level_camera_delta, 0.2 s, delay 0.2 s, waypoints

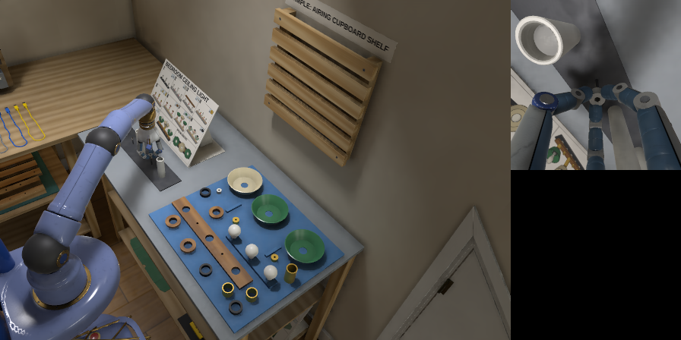R -333 1136 1209, -1 100 0, -95 0 30, 14, tips 0 -13 145, 14 8 146, -14 8 146. Base. Camera 1200, 6 70 71, 100 -8 0

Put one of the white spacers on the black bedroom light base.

R500509500500501500486t500511495i486492492m514492492
